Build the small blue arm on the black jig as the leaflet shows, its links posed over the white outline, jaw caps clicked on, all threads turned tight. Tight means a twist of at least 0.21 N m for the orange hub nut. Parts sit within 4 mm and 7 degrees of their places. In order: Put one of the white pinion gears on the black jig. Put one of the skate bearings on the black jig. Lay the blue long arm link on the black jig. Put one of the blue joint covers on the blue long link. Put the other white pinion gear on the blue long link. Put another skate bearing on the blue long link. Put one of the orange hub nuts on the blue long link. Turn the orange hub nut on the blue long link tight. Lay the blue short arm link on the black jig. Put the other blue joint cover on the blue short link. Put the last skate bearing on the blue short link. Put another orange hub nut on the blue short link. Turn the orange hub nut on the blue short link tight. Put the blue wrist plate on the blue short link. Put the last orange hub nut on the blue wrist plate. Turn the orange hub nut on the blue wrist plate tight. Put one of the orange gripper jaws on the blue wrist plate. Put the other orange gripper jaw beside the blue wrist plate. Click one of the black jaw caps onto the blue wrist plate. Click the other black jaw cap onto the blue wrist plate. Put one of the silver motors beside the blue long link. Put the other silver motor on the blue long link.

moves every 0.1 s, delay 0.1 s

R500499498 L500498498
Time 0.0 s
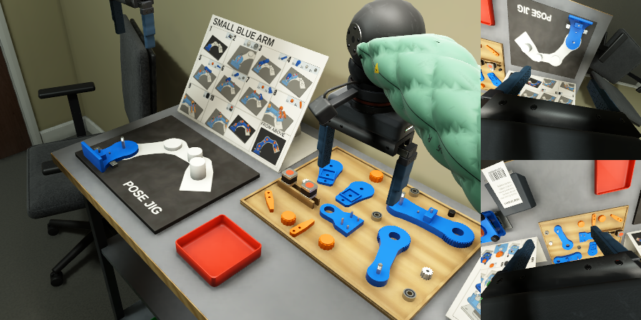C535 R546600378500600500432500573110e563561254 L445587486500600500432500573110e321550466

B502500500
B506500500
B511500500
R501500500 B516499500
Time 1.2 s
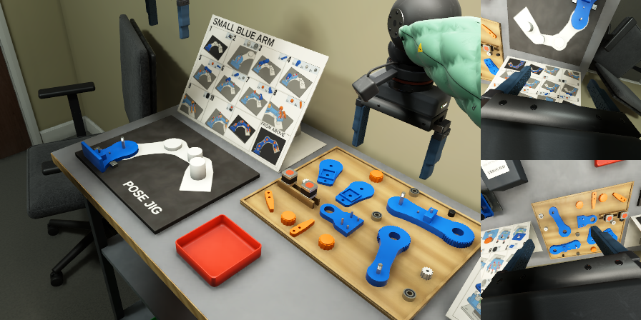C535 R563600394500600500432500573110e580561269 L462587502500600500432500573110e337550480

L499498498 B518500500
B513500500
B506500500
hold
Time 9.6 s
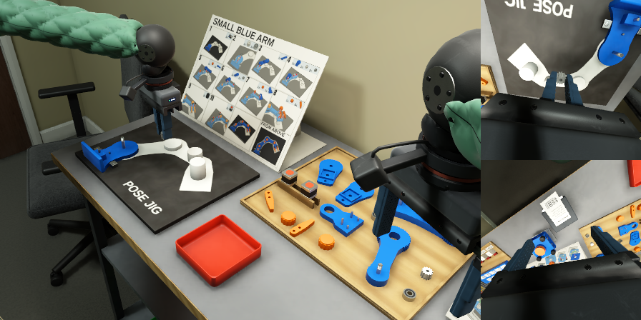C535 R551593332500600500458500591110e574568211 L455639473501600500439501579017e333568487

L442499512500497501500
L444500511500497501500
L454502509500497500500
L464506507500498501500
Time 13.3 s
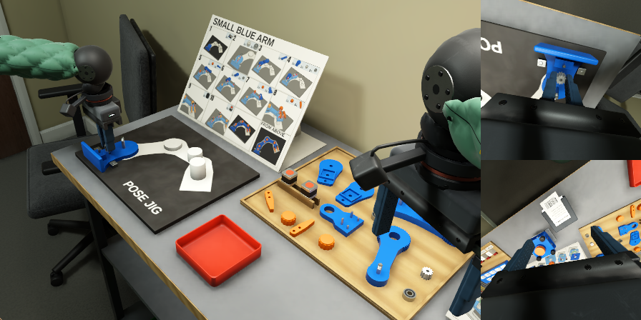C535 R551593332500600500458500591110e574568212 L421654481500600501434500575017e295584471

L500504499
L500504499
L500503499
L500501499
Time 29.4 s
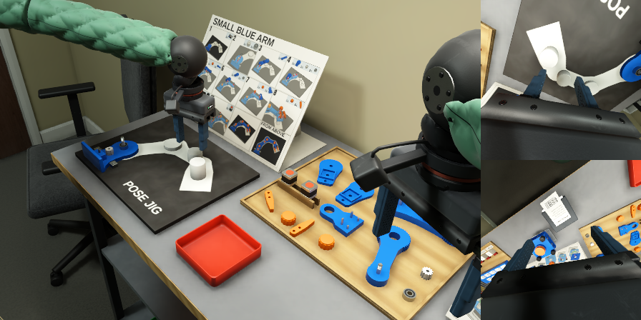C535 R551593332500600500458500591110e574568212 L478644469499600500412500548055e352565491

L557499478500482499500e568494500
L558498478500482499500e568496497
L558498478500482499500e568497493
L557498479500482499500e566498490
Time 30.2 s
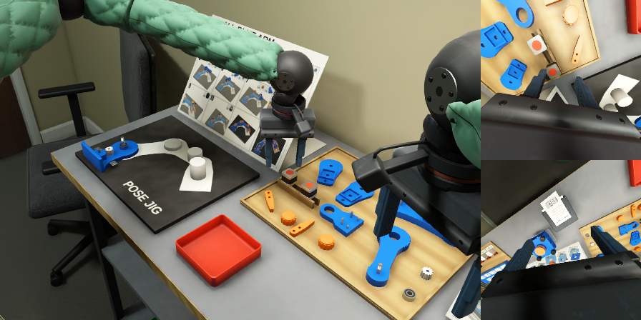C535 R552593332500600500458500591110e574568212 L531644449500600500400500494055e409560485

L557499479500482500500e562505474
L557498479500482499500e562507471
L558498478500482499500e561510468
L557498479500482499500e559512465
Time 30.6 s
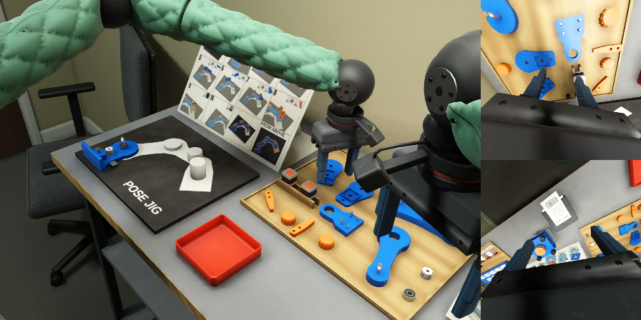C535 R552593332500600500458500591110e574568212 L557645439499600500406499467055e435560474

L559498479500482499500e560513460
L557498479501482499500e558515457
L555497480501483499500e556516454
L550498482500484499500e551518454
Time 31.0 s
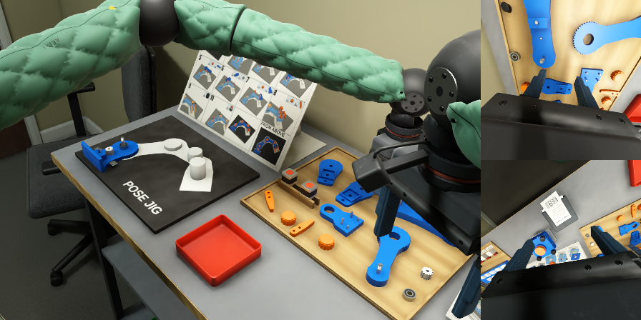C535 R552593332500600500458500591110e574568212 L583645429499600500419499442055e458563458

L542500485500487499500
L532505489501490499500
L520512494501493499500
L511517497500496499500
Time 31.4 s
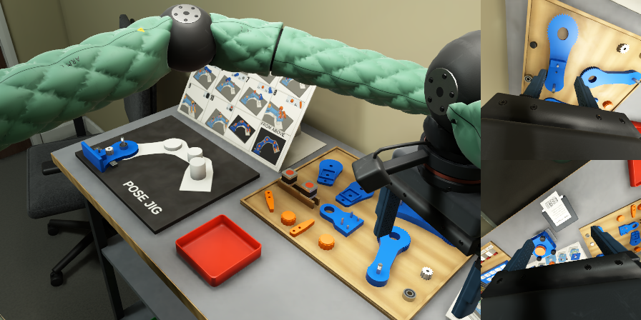C535 R552593332500600500458500591110e574568212 L601646423499600500431499428055e475568442

L503517500
L499513501
L498508501
L498502501
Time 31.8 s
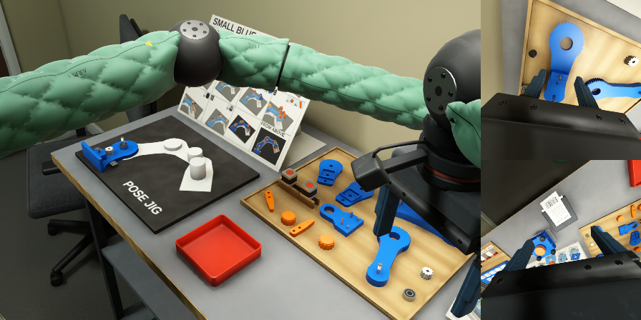C535 R551593332500600500458500591110e574567212 L603654422500600499432499426055e478574439

hold
hold
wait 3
L497498501
Le508506491
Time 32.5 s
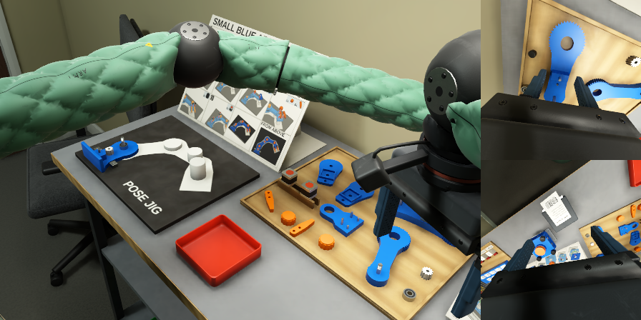C535 R551593332500600500458500591110e574568212 L603654422500600500432500427055e478575439

hold
hold
hold
L498504501501499500500
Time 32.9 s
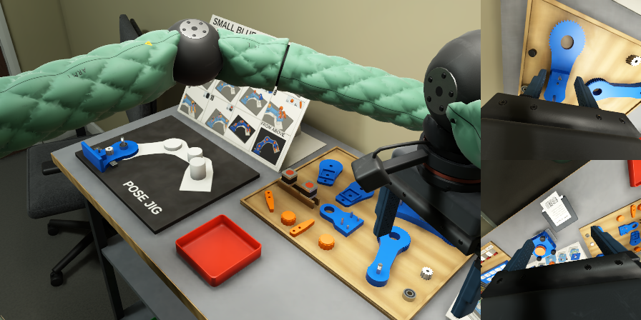C535 R551593332500600500458500591110e574568212 L603654423500600500432500427055e478574439

L498509502
L499512501500499499500
L499513501
L498511500
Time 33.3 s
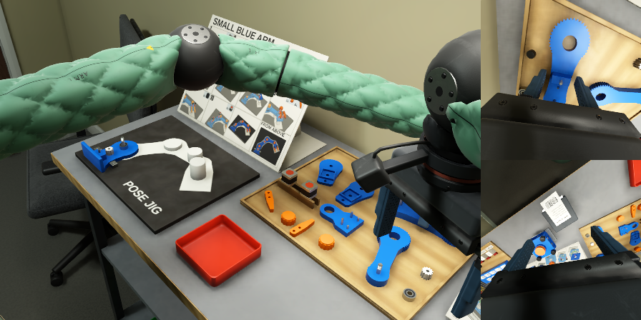C535 R551593332500600500458500591110e574568212 L603659423500600500433500426055e478576439

L498507500
L498502500
hold
L498498500500500500460
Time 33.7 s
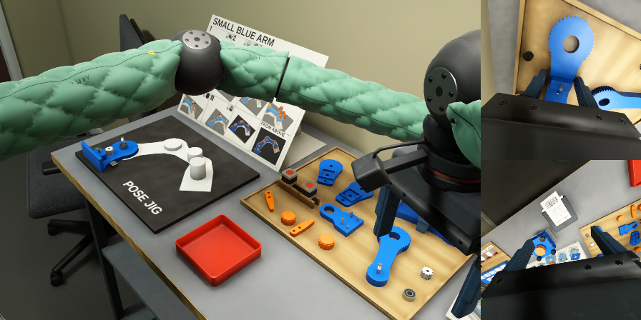C535 R551593332500600500458500591110e574568212 L603662423500600500433500426055e479579439

L498498500500500500460
L499498500500500500460
L499498500500500500460
L498498500500500500490
L498498500500500500490
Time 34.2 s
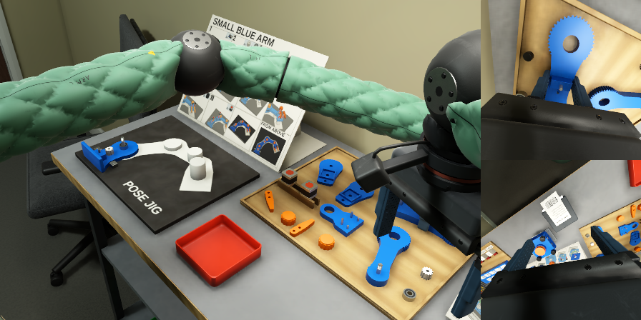C535 R551593332500600500458500591110e574568212 L603662423500600500433500425041e479579439

L498498500500500500490
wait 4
L498495500
L497489500
L490477502500503500500e498491500
L479465504500507500500e490480510
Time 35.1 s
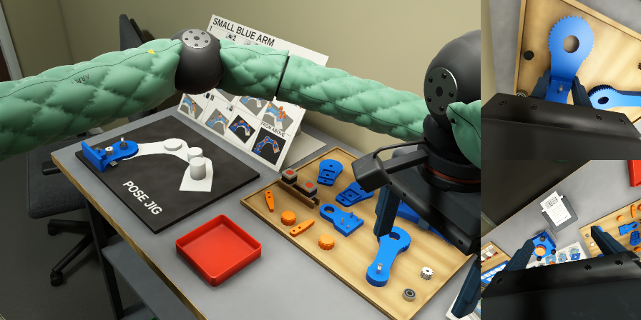C535 R552593332500600500458500591110e574568212 L603661423500600500433500426040e478578439

L464458508500512500500
L452459512500517500500
L444466515500521500500e460481536
L439476516499523501500e456486536
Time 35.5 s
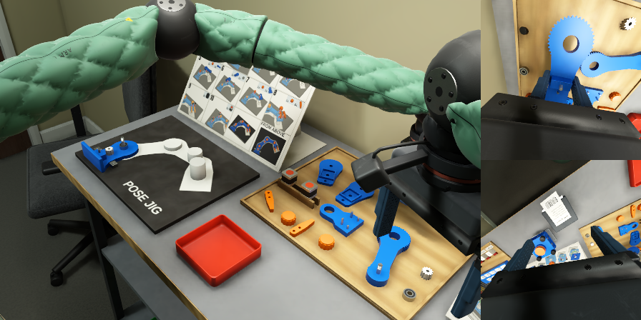C535 R551593332500600500458500591110e574567212 L589645427501600501421501439040e465564452

L436487517499523502500e454493535
L436494519500523501500e452499534
L435497520500524501500e450501532
L436499520499524501500e451505529
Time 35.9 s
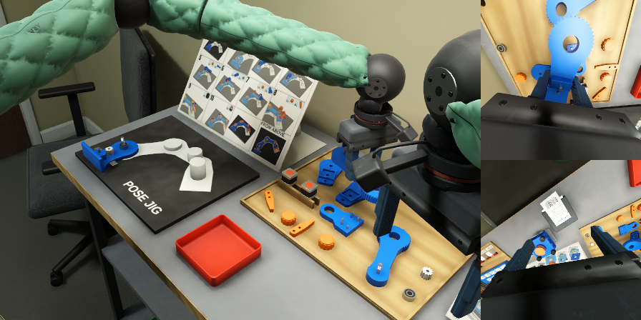C535 R551593332500600500458500591110e574568212 L562639435501600501405501469040e441557470

L435499522500525501500e448505527
L437499522500524501500e448504523
L436499524500524501500e446506521
L439498523499524501500e446508518
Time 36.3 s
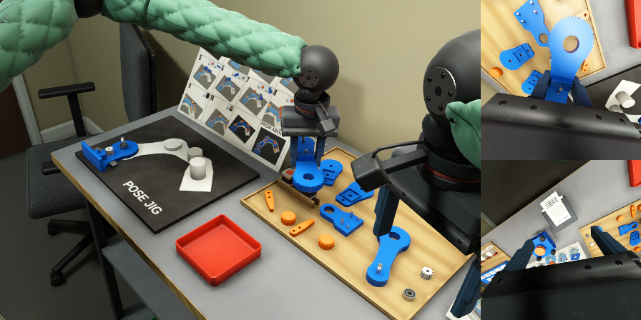C535 R551593332500600500458500591110e574568212 L534639444501600501400501506040e415557482

L438499525500524501500e443509516
L439499526500524501500e443510513
L438499527500524501500e441510510
L439499527500524500500e441511506
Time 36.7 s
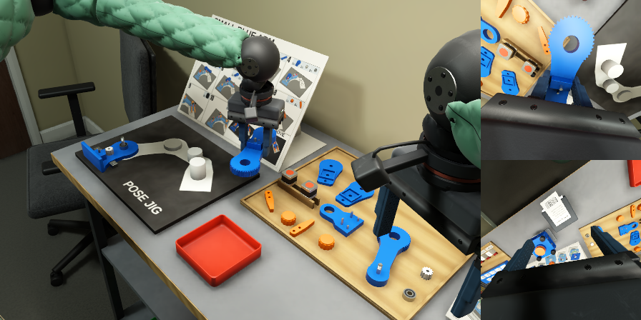C535 R551593332500600500458500591110e574568212 L508638455501600501409500541040e388559490

L440499528500524500500e441512503
L440499530500524501500e441512500
L440499531500524501500e440514497
L440499531500524501500e440516494
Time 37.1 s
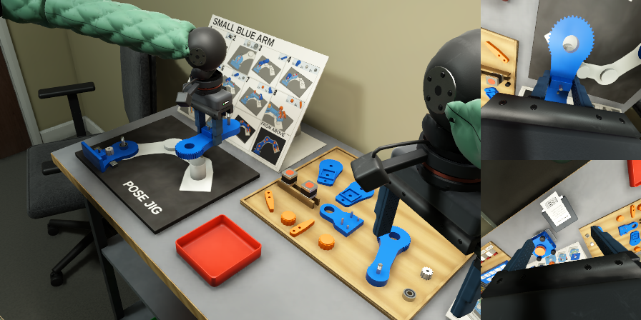C535 R551593332500600500458500591110e574568211 L482638468501600500430500571040e359563491

L441499532500524501500e442515491
L444500531500523500500e446513488
L450505529500520500500
L458510525500517501500
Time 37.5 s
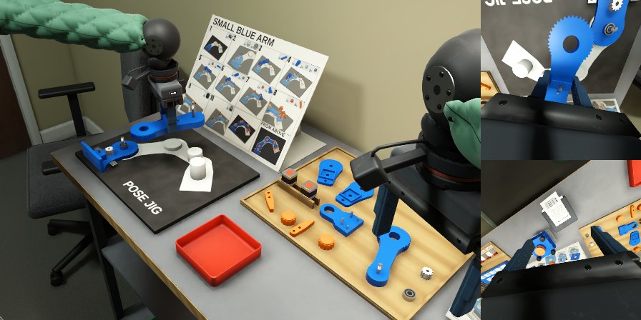C535 R551593332500600500458500591110e574568211 L457639481501600500459500591040e331570487

L471518517500512501500
L482523510501508500500
L491523505501504500500
L496520501
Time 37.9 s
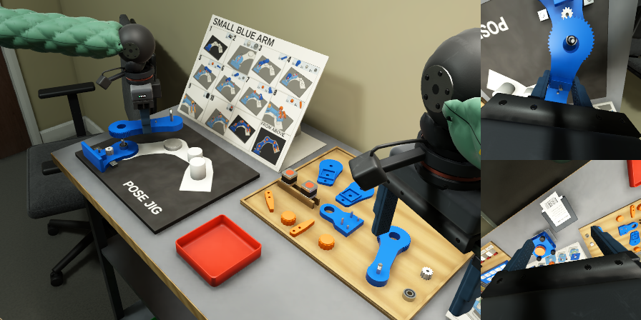C535 R551593332500600500458500591110e574568212 L443647490500600500478500598040e318576483

L499511499
L499504499500500500500
L500499499e508497503
Le508497503
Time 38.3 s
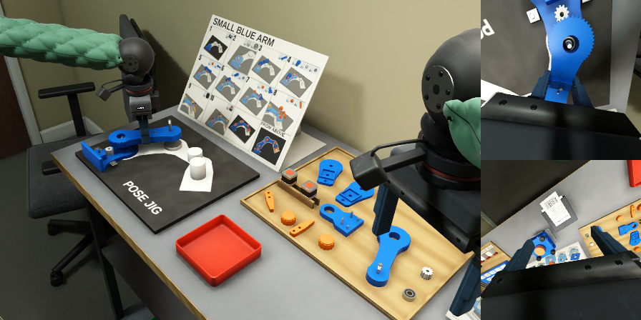C535 R551593332500600500458500591110e574568212 L442653490500600500479500598040e317578483

hold
L499499499
hold
hold
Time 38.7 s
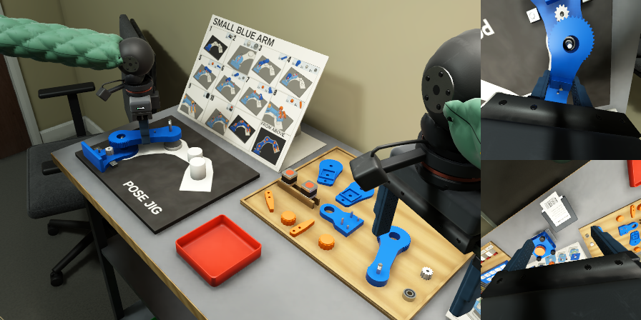C535 R551593332500600500458500591110e574568211 L442653490500600500479500598040e318578483

hold
hold
L500498498
L501498498
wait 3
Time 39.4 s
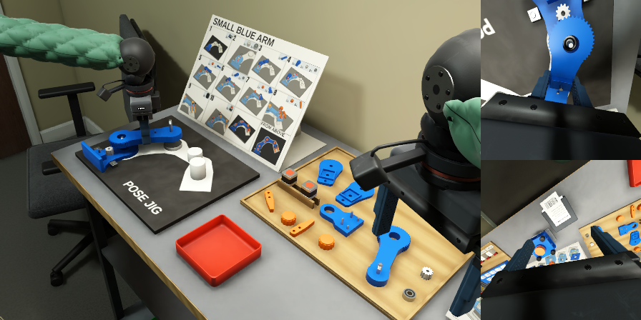C535 R551593332500600500458500591110e574568211 L443653490500600500479500598040e318578483

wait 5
L500499499
L500500499
L500502499500501500500
L500503499
L500503500
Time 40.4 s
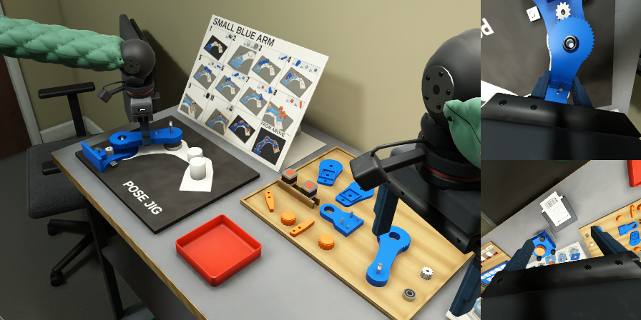C535 R551593332500600500458500591110e574568211 L443654490500600500480500598040e318578483

L500503500
L500503499
L499503499
L499503499
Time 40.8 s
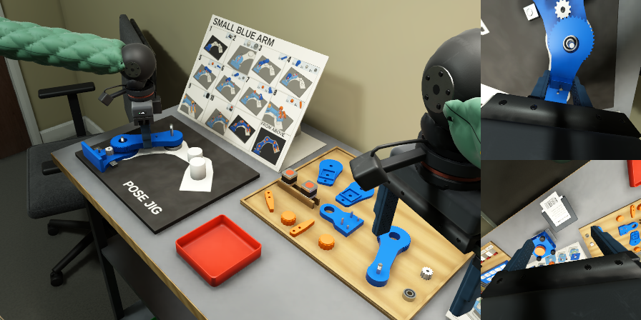C535 R551593332500600500458500591110e574568211 L443657490500600500480500598040e319579483

L500503499
L500502499
hold
hold
L500500499500500500510
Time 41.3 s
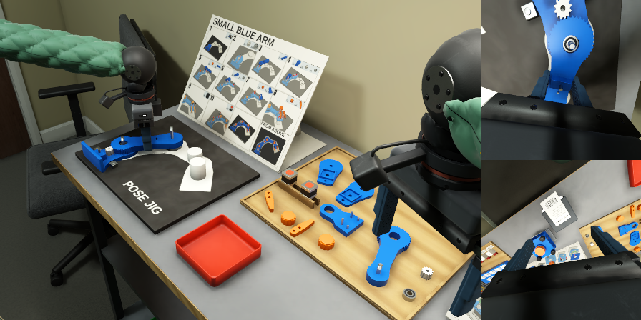C535 R551593332500600500458500591110e574568211 L443658490500600500480500598040e319579484

L500500499500500500508
hold
L499499499
L499496499
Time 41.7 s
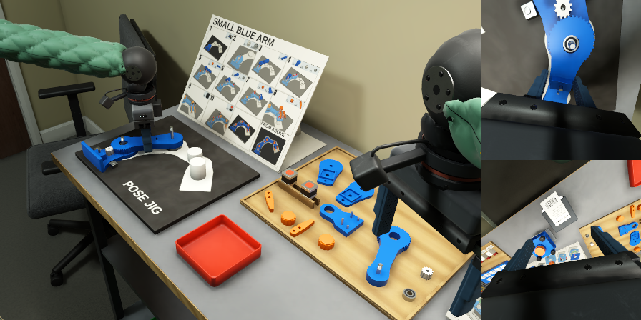C535 R551593332500600500458500591110e574568212 L443659490500600500480500598048e319579484

L499493499
L500487499
L502476498e504490501
L506470495500499500495
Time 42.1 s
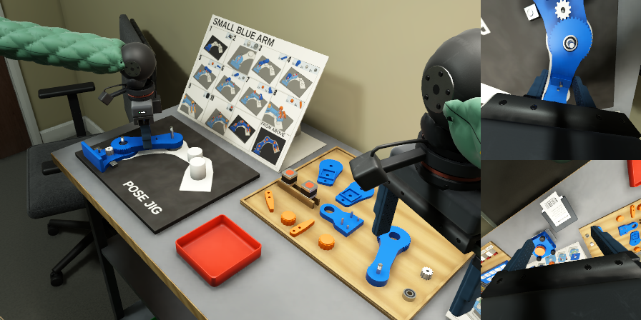C535 R551593332500600500458500591110e574568211 L443655490500600500480500598048e319579483

L517470488500498500500
L529479480500496500500
L542488473500495500500
L551495470500494500500e560485516
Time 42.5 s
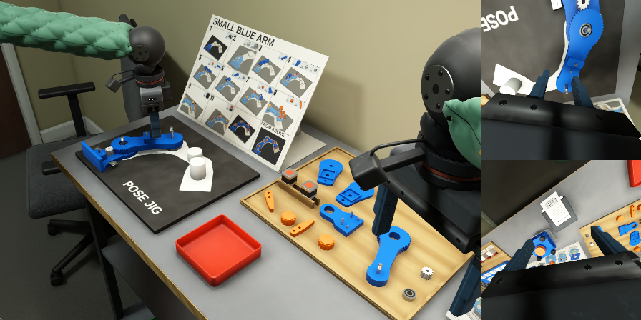C535 R551593332500600500458500591110e574568212 L453644484501600500476500597043e325574485

L555498469500494500500e565486515
L556498469500493500500e567489512
L557499469500493500500e572490508
L556499472500494500500e568493505
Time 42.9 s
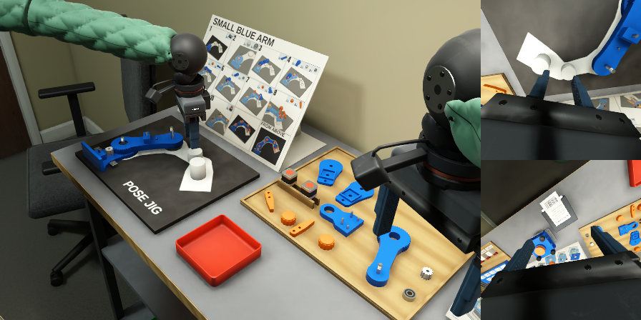C535 R551593332500600500458500591110e574568212 L477644471500600500466500594043e351568491

L557498474500494499500e569495501
L559498476500493499500e569496498
L558498478500493499500e568498494
L560498478500494499500e569499491
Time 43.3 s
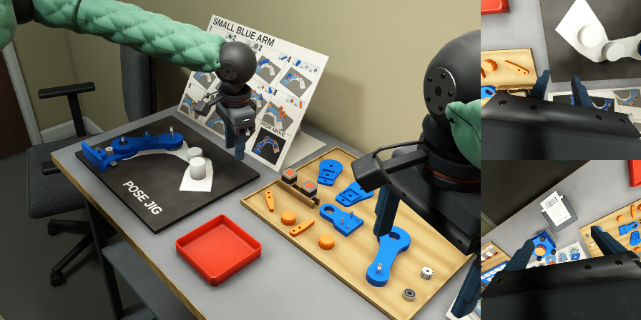C535 R551593332500600500458500591110e574568212 L504644460500600500457500590043e379564492

L558499481500494499500e566502488
L560499482500493499500e565504485
L560499484500493499500e566505481
L559498486500494499500e562506479
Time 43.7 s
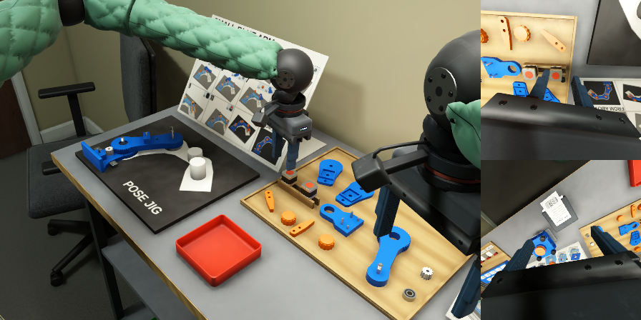C535 R552593332500600500458500591110e574568212 L530644451500600500448500585043e408563486

L560498487501494499500e562509476
L555500489501494499500e557511475
L547504492500495499500e550513476
L536510495500496499500e541514479
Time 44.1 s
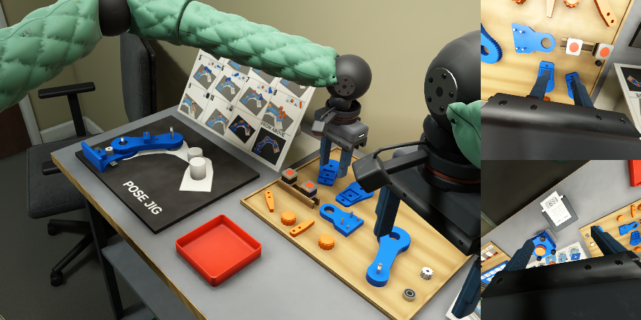C535 R552593332500600500458500591110e574568212 L556645445500600500440500580043e433565476

L524518497
L512521500501499499500
L504521501
L500517501
